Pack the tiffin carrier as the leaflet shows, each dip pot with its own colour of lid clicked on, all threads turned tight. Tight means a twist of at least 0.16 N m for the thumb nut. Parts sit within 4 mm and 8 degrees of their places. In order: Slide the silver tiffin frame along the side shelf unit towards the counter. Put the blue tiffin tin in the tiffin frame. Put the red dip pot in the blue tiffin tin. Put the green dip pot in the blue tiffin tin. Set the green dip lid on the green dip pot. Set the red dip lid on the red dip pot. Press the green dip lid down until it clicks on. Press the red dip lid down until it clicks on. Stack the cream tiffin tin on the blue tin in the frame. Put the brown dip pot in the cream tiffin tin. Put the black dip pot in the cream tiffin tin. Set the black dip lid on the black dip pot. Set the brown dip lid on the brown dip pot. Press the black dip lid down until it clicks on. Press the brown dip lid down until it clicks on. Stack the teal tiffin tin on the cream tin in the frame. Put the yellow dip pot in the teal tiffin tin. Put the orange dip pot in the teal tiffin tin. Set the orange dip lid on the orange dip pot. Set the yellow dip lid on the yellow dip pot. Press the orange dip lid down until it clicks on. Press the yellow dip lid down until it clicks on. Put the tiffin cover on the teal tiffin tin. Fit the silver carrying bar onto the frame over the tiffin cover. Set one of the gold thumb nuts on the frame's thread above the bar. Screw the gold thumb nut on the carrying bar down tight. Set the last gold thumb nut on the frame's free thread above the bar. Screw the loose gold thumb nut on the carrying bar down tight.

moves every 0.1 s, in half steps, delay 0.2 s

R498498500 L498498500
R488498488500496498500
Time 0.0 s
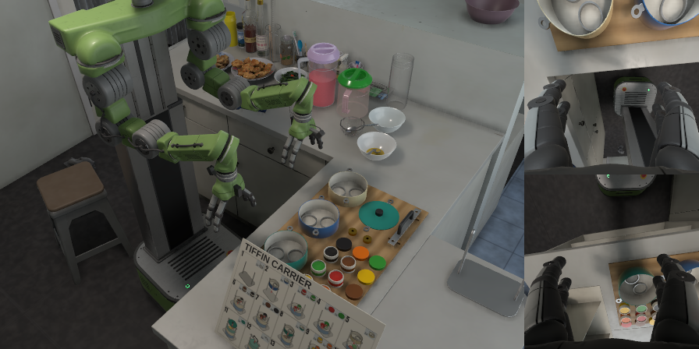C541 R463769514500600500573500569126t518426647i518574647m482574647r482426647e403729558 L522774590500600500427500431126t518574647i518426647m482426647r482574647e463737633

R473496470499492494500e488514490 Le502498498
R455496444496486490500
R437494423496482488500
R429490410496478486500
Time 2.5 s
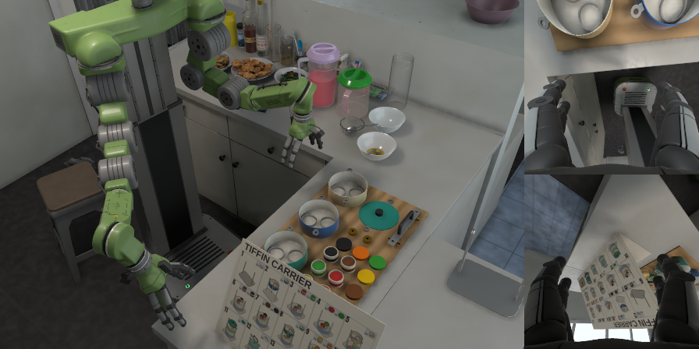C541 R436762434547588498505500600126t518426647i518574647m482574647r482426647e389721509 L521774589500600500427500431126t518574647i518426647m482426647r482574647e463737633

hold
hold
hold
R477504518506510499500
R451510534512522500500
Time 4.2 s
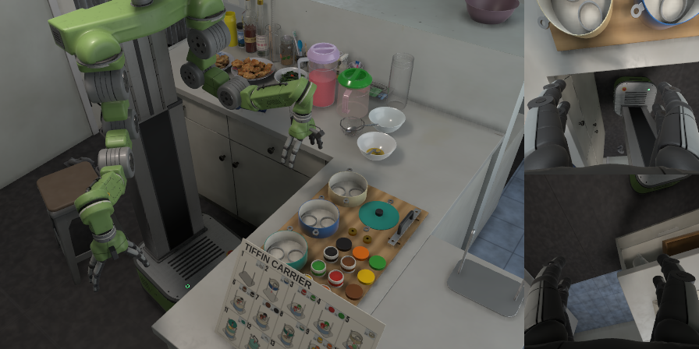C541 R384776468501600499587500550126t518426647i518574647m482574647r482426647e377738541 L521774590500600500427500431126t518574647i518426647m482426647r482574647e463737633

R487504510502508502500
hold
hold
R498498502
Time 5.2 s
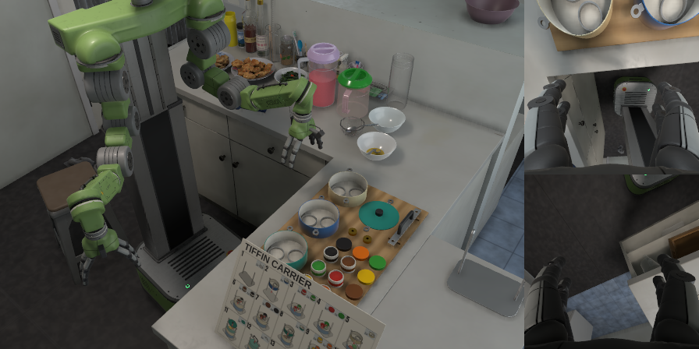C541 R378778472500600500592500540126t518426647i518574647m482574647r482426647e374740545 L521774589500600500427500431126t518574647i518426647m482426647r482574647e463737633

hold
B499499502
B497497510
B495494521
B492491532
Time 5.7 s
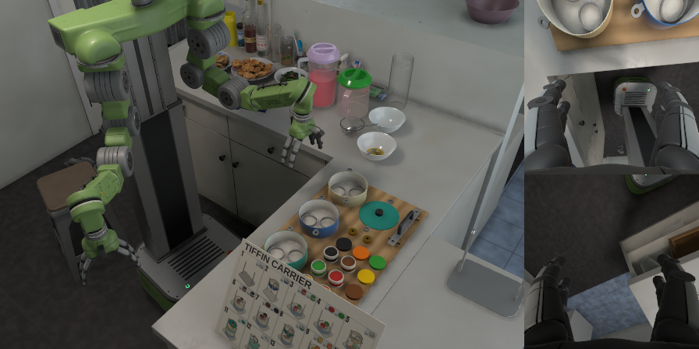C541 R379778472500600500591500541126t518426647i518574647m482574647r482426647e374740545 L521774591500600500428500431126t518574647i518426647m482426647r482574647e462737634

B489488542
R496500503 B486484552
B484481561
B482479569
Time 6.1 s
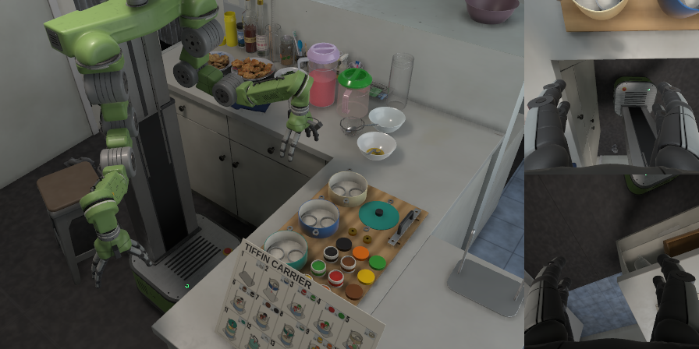C541 R388778471500600500587500549126t518426647i518574647m482574647r482426647e376740543 L519774603500600500435500424126t518574647i518426647m482426647r482574647e458737639

B481478575
B480476579
B479475582
B478475584
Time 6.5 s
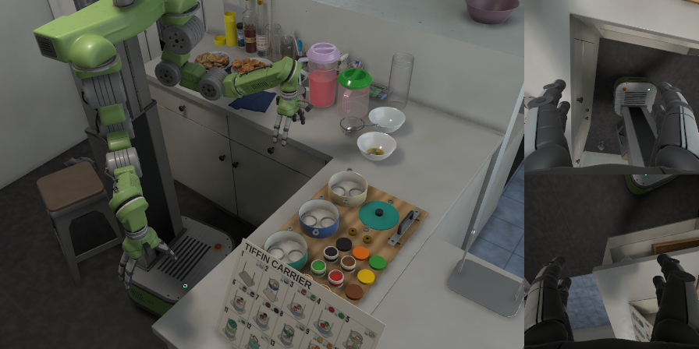C541 R411778472500600500573500568126t518426647i518574647m482574647r482426647e384740540 L508774630500600500454500411126t518574647i518426647m482426647r482574647e439737652

B479475584
B479475582
B480476578
B481478574
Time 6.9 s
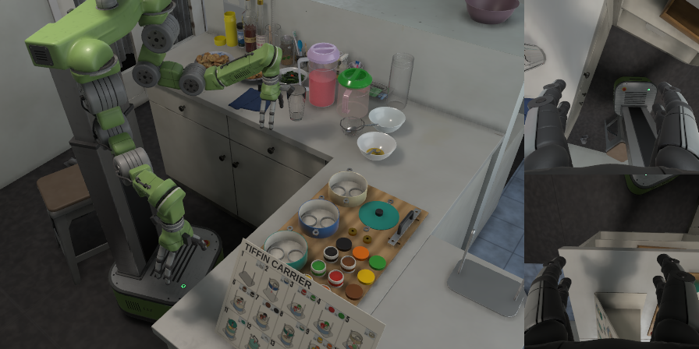C541 R434778479500600500555500583126t518426647i518574647m482574647r482426647e391740538 L491774656500600500476500403126t518574647i518426647m482426647r482574647e418737661

B483480568
B485482560
B487485551
B489488541
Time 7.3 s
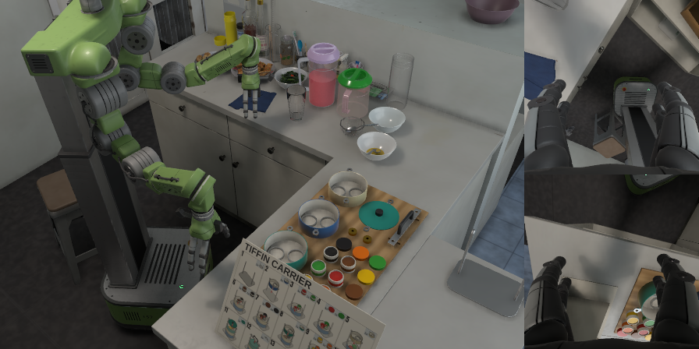C541 R450778487500600500540500592126t518426647i518574647m482574647r482426647e396740539 L474774671500600500494500400126t518574647i518426647m482426647r482574647e404737664

B491491531
B495494519
B498497509
B502497508
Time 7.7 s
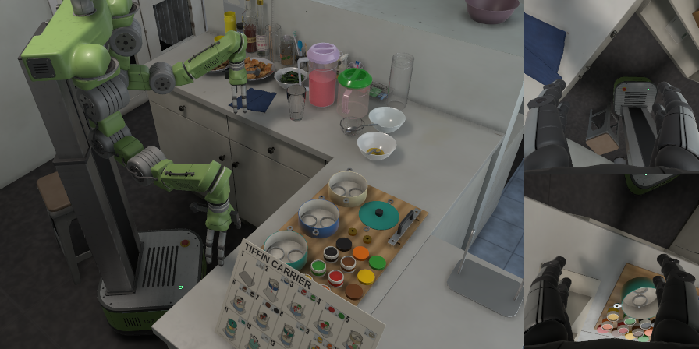C541 R459778494500600500529500596126t518426647i518574647m482574647r482426647e401740539 L462774680500600500505500400126t518574647i518426647m482426647r482574647e391737664

B507493515
B514488528
B519483540
B525479551
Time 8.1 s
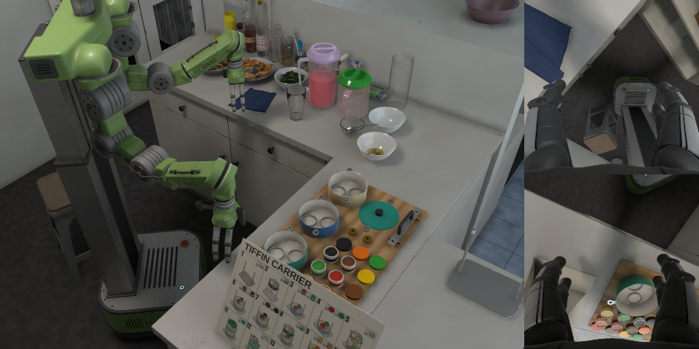C541 R464777496500600500526500597126t518426647i518574647m482574647r482426647e403740539 L462774682500600500508500400126t518574647i518426647m482426647r482574647e391737664

B529475560
B533472568
B536469574
B539468579
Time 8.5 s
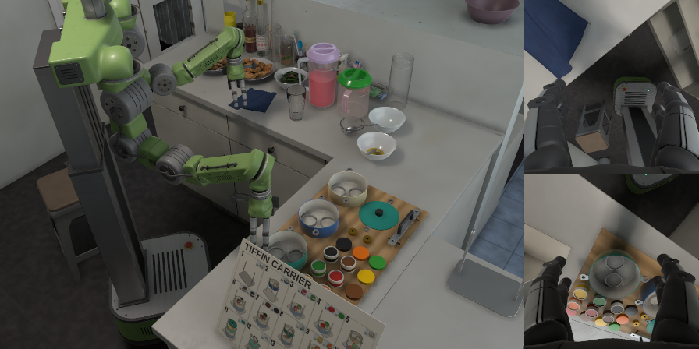C541 R491778506500600500511500599126t518426647i518574647m482574647r482426647e423740539 L461774689500600500523500403126t518574647i518426647m482426647r482574647e394737661

B540467582
B541467583
B541466582
B539468580
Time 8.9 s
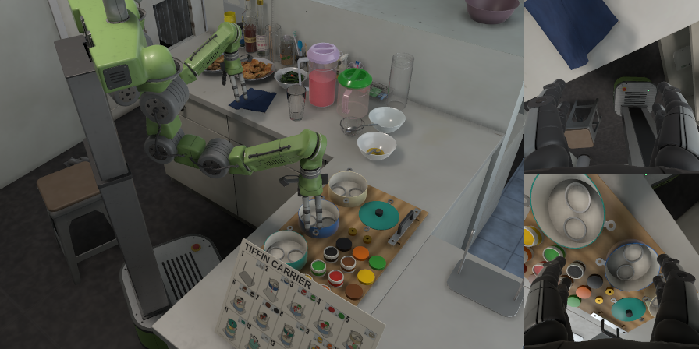C541 R532778532500600500485500599126t518426647i518574647m482574647r482426647e461740548 L456774702500600500547500412126t518574647i518426647m482426647r482574647e399737657

B537469576
B533472569
B530475561
B525479552
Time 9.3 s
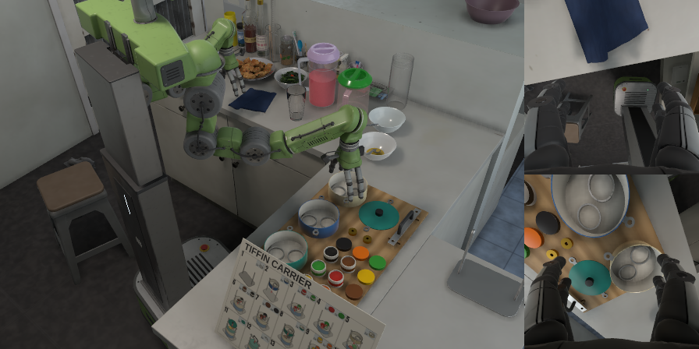C541 R558778558500600500466500594126t518426647i518574647m482574647r482426647e482740558 L451774710500600500563500423126t518574647i518426647m482426647r482574647e402737655

B520482542
B514487531
B508492519
hold
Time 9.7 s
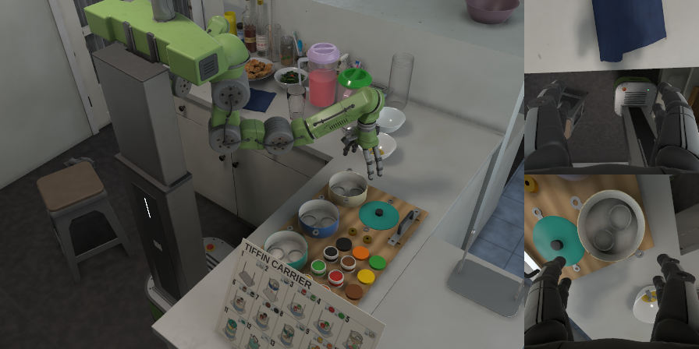C541 R574778582500600500453500588126t518426647i518574647m482574647r482426647e501740573 L446774716500600500574500433126t518574647i518426647m482426647r482574647e406737654

hold
hold
hold
hold
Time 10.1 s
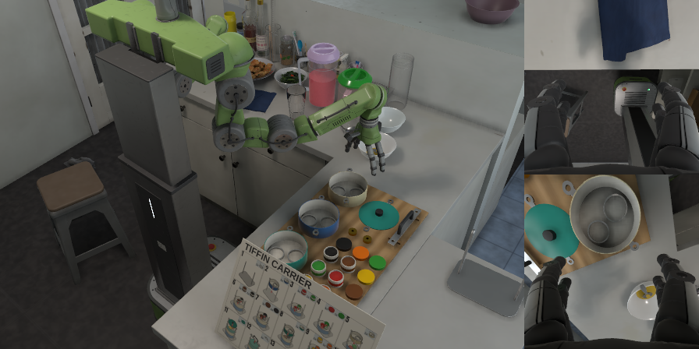C541 R575778584500600500451500587126t518426647i518574647m482574647r482426647e502740574 L444774716500600500575500434126t518574647i518426647m482426647r482574647e406737654

R512500476500508500500t500501500i500499500m500499500r500501500e511494492
R524498448500518500500t500507500i500494500m500494500r500506500
R538494419500530500500t500512500i500488500m500488500r500512500
R547494401500536500500t500511500i500489500m500489500r500511500
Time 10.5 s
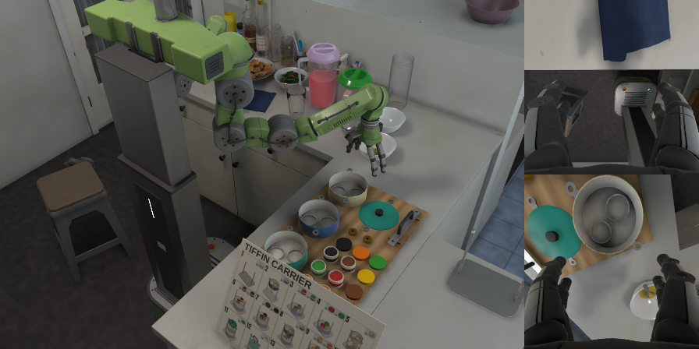C541 R577778579500600500457500590126t518428647i518572647m482572647r482428647e504739572 L445774716500600500575500434126t518574647i518426647m482426647r482574647e406737654

R553494390500540498500t500509500i500489500m500489500r500511500
R553496388500540498500t500506500i500489500m500489500r500511500
R553494388500540498500t500505500i500489500m500489500r500511500
R553492388500540498500t500505500i500489500m500489500r500511500
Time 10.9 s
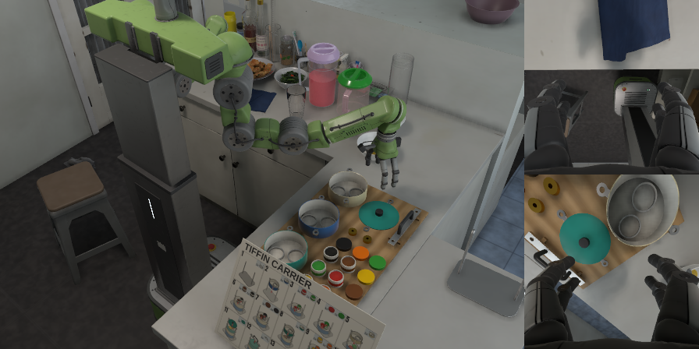C541 R587777561500600500479500598103t518440647i518559647m482559647r482441647e512738567 L444774716500600500575500434126t518574647i518426647m482426647r482574647e406737654

R553494388497540496500t500506500i500489500m500489500r500511500
R553494388497540492500t500507500i500489500m500489500r500511500
R551494389495540479500t500508500i500489500m500489500r500511500e519486454 Le500502502
R549494391492540463500t500509500i500489500m500489500r500511500e492512461
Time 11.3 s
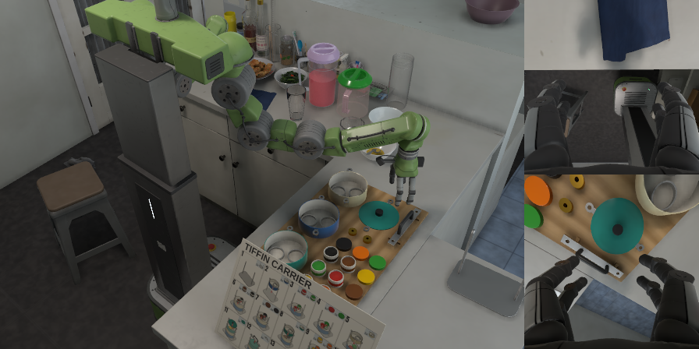C541 R600777535501600500510500599080t518448647i518544647m482544647r482456647e527733554 L445774716500600500575500434126t518574647i518426647m482426647r482574647e406737654

R548496393486540448500t500509500i500490500m500490500r500510500
R546498395479540443500t500509500i500495500m500495500r500505500
R548500397475540443500t500510500i500496500m500496500r500504500
R551510399474538450500t500502499i500495499m500495499r500505499
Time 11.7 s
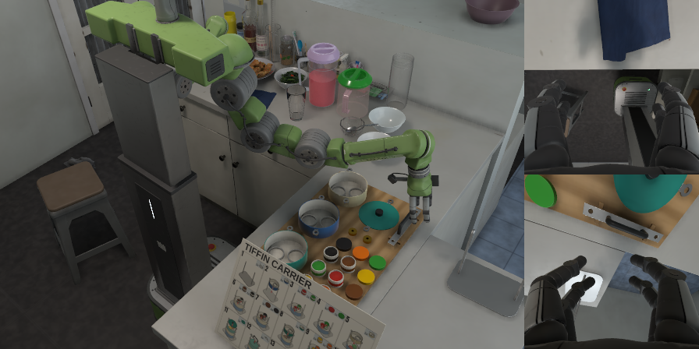C541 R610776515524597491535500594060t518458647i518534647m482534647r482466647e526736548 L445774716500600500575500434126t518574647i518426647m482426647r482574647e407738654

R545522414480532463500t500510498i500482496m500482496r500518496
R536530435486524474500t500504500i500499500m500499500r500501500
R523528464492514485500t500509499i500492498m500492498r500508498
R510522484495506493500t500500501i500509502m500509502r500491502
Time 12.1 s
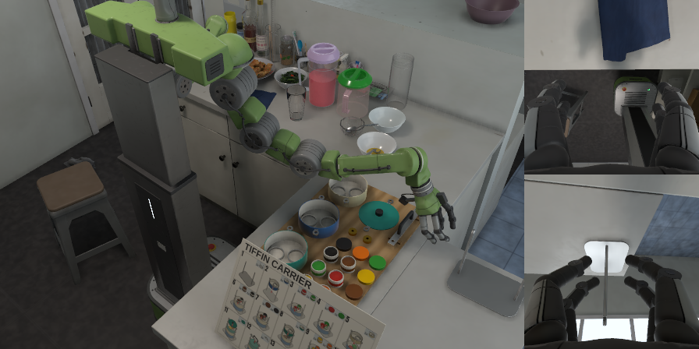C541 R621780494546582467558500581038t518469646i518522645m482522645r482478645e523745545 L445774716500600500575500434126t518574647i518426647m482426647r482574647e407737654

Ri500506501m500506501r500494501
R496502501
hold
hold
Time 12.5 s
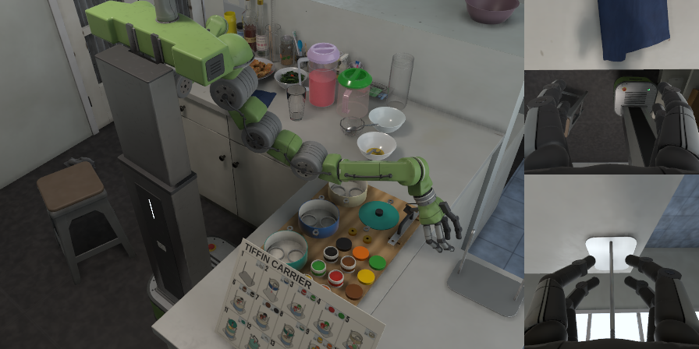C541 R623783492548580464560500580044t518469647i518529647m482529647r482471647e523745545 L445774716500600500575500434126t518574647i518426647m482426647r482574647e407737654

Rr500499500
hold
R498498502
hold
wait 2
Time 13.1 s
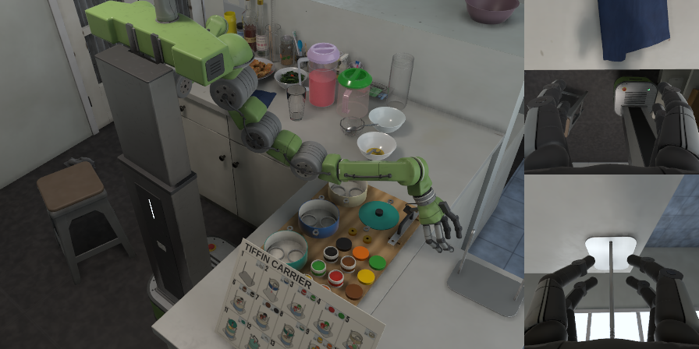C541 R623783492548580464560500580046t518469647i518530647m482530647r482469647e523746545 L445774716500600500575500434126t518574647i518426647m482426647r482574647e407737654

R509508491t500505500i500495500m500495500r500505500
R520518483
R528522475t500505500i500495500m500495500r500505500
R532522473t500505500i500495500m500495500r500505500
R534518470t500505500i500495500m500495500r500505500
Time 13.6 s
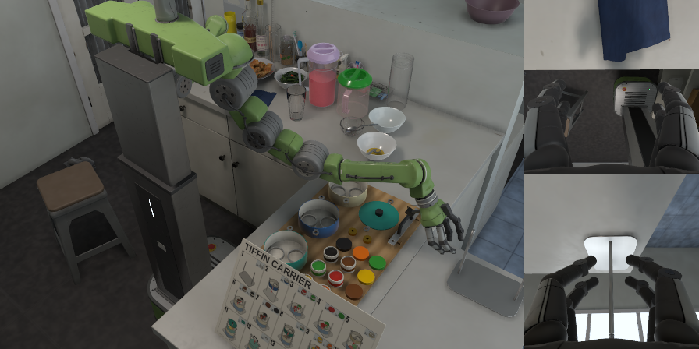C541 R626786490548580464560500580038t518473647i518527647m482527647r482473647e526743543 L445774716500600500575500434126t518574647i518426647m482426647r482574647e407737654

R530512473t500505500i500495500m500495500r500505500
R523508480t500505500i500495500m500495500r500505500
R514504486t500505500i500495500m500495500r500505500
R505500493t500505500i500495500m500495500r500505500
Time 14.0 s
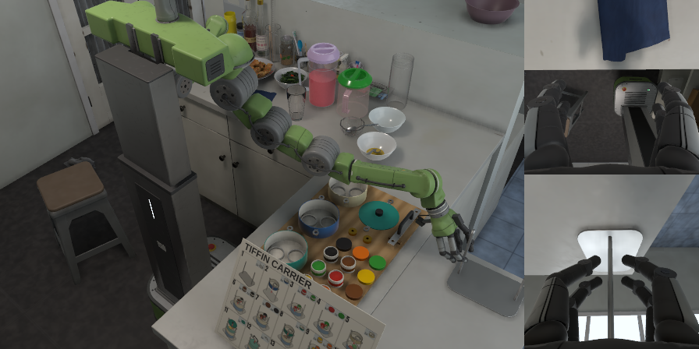C541 R632790485548580464560500580028t518478647i518522647m482522647r482478647e532736540 L445774716500600500575500434126t518574647i518426647m482426647r482574647e407737654

Rt500505500i500495500m500495500r500505500
Rt500505500i500495500m500495500r500505500
Rt500505500i500495500m500495500r500505500
Rt500505500i500495500m500495500r500505500
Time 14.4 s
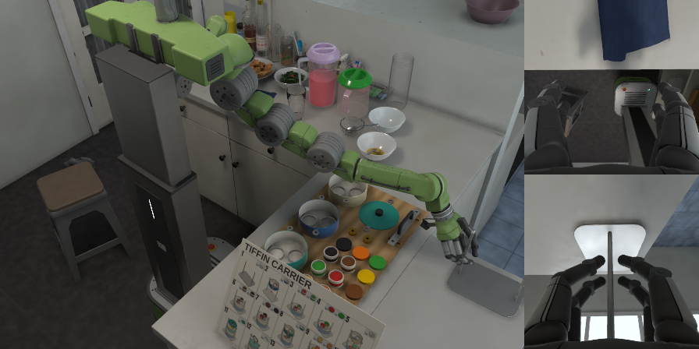C541 R635791483548580464560500580016t518484647i518516647m482516647r482483647e535732538 L445774716500600500575500434126t518574647i518426647m482426647r482574647e407738654

Rt500505500i500495500m500495500r500505500
Rt500505500i500495500m500495500r500505500
R494496499t500500499i500494500m500494500r500506500
R479498497i500495500m500495500r500506500
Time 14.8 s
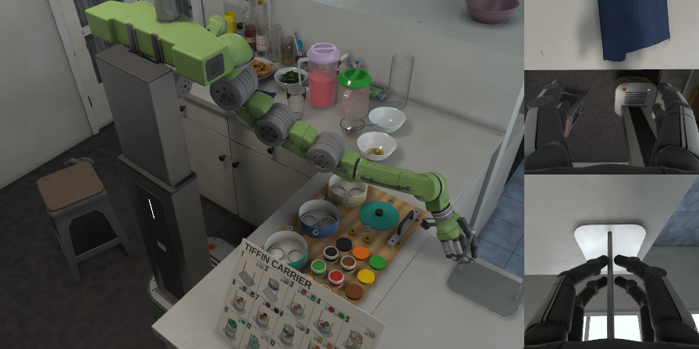C541 R635791483548580464560500580005t518490647i518511647m482511647r482489647e535732538 L445774716500600500575500434126t518574647i518426647m482426647r482574647e407737654

R463498496t500506498i500493497m500493497r500507497
R449500496500502500500t500510497i500489494m500489494r500511494
R443498499t500510497r500510494
R438498502500504500500t500509496i500489494m500486493r500510495
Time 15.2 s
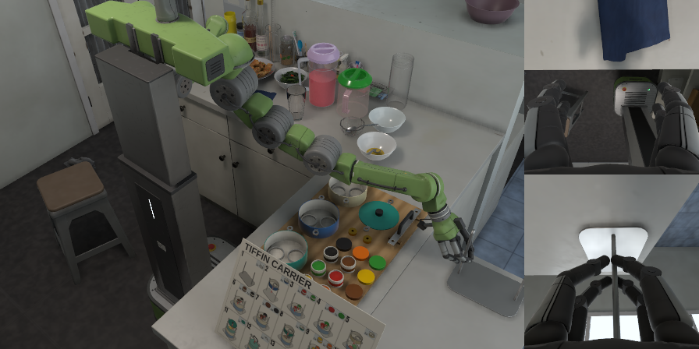C541 R630791483548580464560500580000t518492646i518505646m482508648r482494647e529739539 L445774716500600500575500434126t518574647i518426647m482426647r482574647e407737654

R434498504500504500500t500509496i500488494m500484492r500510495
R434498503500504500500t500510496i500486493m500483492r500511495
R435498500500504500500t500511495i500485492m500482491r500512494
R438498494500506500500t500504498i500494497m500491496r500503499
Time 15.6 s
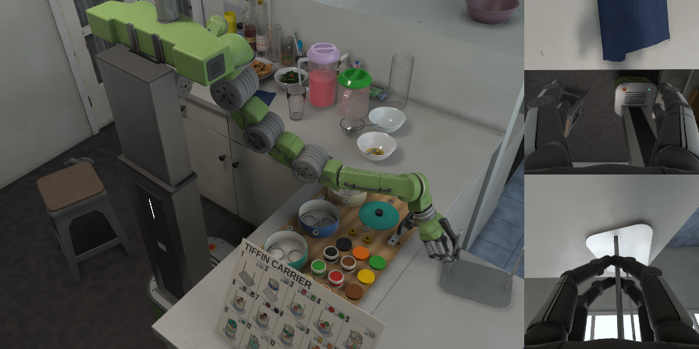C541 R619791483547580463562500578000t518494646i518506646m482509647r482497645e519749542 L445774716500600500575500434126t518574647i518426647m482426647r482574647e407738654

R439498487500506500500t500502499i500497498m500493497r500499500
R440500481500506500500m500493497
R440500477500506500500t500502499
R441500473500508500500r500501500
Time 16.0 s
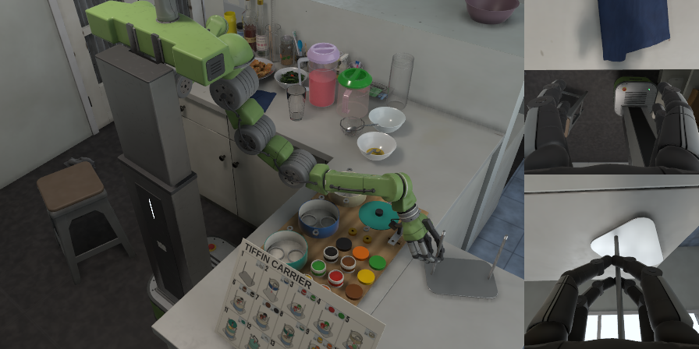C541 R608790482546580461565500576000t518494646i518507646m482511648r482497645e511754544 L445774716500600500575500434126t518574647i518426647m482426647r482574647e407737654

R444500468500510500500
R448500464500510500500i500496499
R449500460500510500500
R451498457500510500500
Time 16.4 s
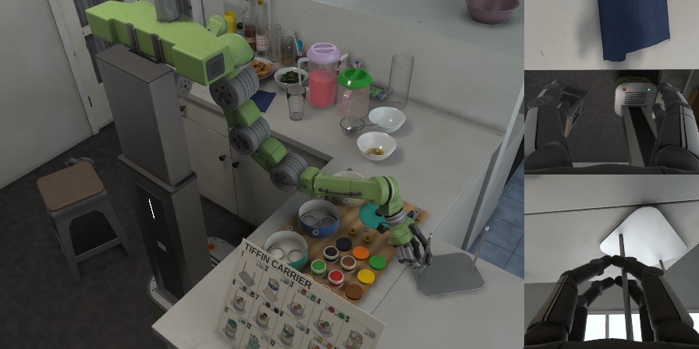C541 R597791477544580459569500573000t518494646i518507646m482512648r482497645e506757544 L445774716500600500575500434126t518574647i518426647m482426647r482574647e407737654

R451498457500510500500m500490497
R453498457500512500500t500502499
R452500455500512500500
R456500454500512500500i500497498
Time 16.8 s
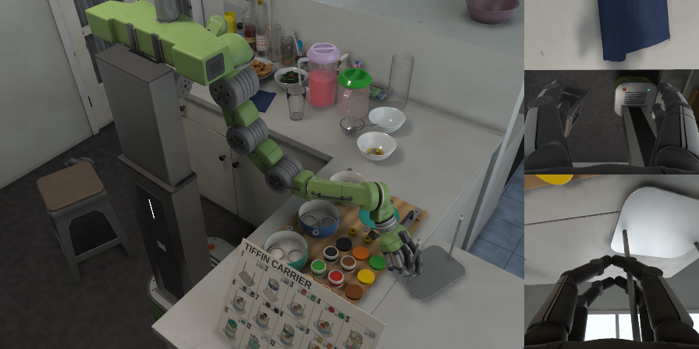C541 R589791469541580456573500568000t518494646i518507646m482511647r482497645e503757542 L445774716500600500575500434126t518574647i518426647m482426647r482574647e407737654

R456500454500510500500
R456500452500510500500
R456500452500512500500
R456500452500512498500
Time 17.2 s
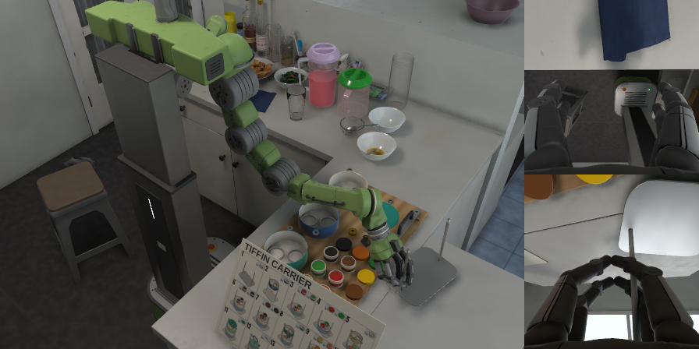C541 R581791461538580453578500563000t518494646i518506646m482510647r482497645e501757540 L445774716500600500575500434126t518574647i518426647m482426647r482574647e407737654

R458500452502512498500t500503498i500499499m500491497
R458500452502512498500
R458498452500512498500
R458498452500512498500t500502499
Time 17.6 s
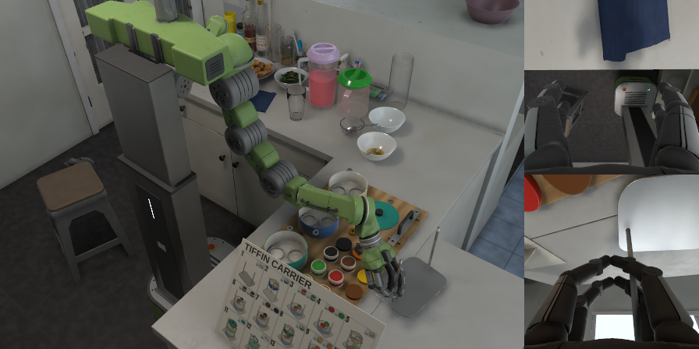C541 R573791451533580451583500556000t518493646i518505645m482511647r482497645e499757536 L445774716500600500575500434126t518574647i518426647m482426647r482574647e407737654

R460498454500510498500
R468498463500508498500i500500499
R473498472500506498500i500499500
R483498484500504498500
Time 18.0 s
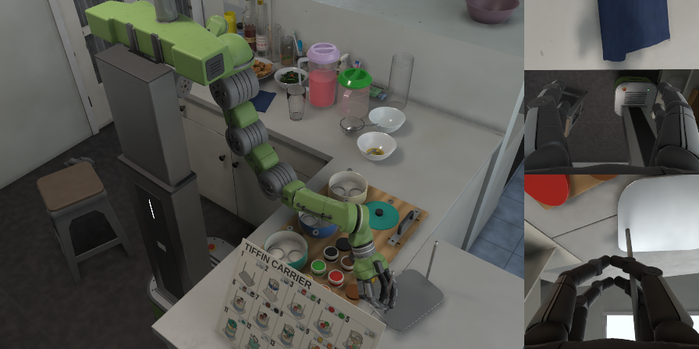C541 R565791443530580448586500550000t518492646i518505645m482510647r482497645e498756533 L445774716500600500575500434126t518574647i518426647m482426647r482574647e407737654

hold
hold
Ri500500499
hold
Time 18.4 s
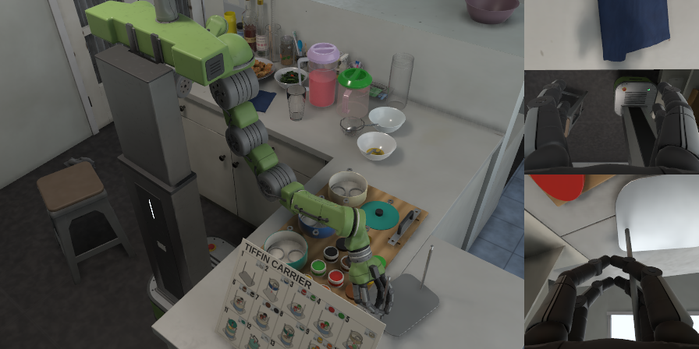C541 R563791441529580448587501549000t518492646i518505645m482510647r482497645e498756532 L445774716500600500575500434126t518574647i518426647m482426647r482574647e407737654

R500500498t500495500i500508501m500498499r500494501
R502498502t500483501i500520503m500511500r500482502
R505498503t500476500i500529502m500520499r500474501
R509498505t500480500i500530502m500521499r500478500
R513500506i500525501r500486500
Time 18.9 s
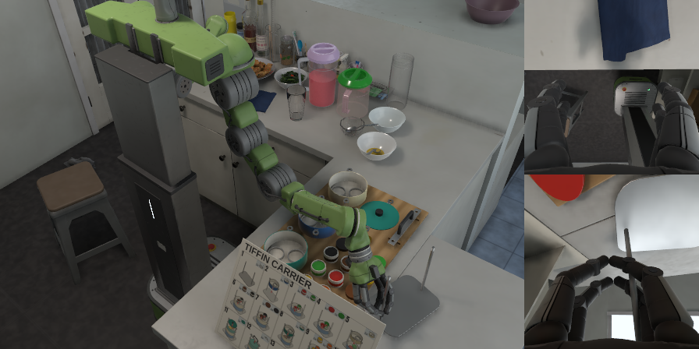C541 R563791441529580447588501548012t518482647i518510645m482515647r482487646e498756532 L445774716500600500575500434126t518574647i518426647m482426647r482574647e407737654

R515500508t500497500i500523501m500506500
R513498506
R507498507t500501500i500499500
R506498509i500493501m500499500
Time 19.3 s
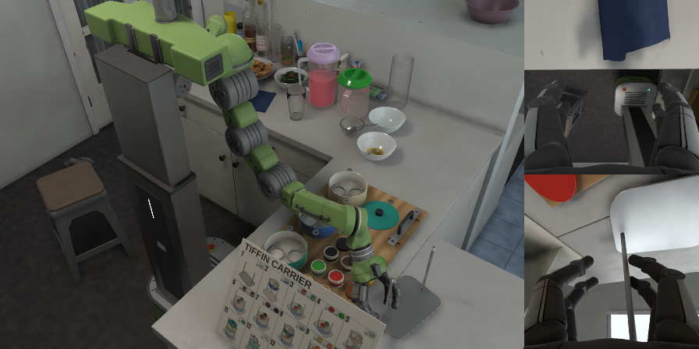C541 R566791442529580447587500548055t518467647i518538646m482532646r482470647e499756533 L445774716500600500575500434126t518574647i518426647m482426647r482574647e407737654

R506498509t500501500i500492501
R504496512t500501500i500495500
R501492516t500501500i500497500
R490484528t500501500
